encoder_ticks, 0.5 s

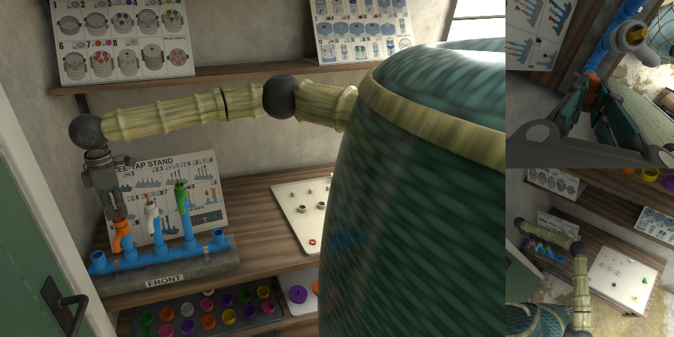R joints 91 -17 85 67 -87 -85 -10, 643 434 258, 0 0 -100, -100 -8 0, 14. Torso joints 775. Base. Camera -90 328 722, 81 -34 -48, -41 -91 -4
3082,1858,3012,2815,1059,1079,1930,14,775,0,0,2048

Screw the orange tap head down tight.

3085,1858,3001,2815,1067,1092,2606,0,774,0,0,2048
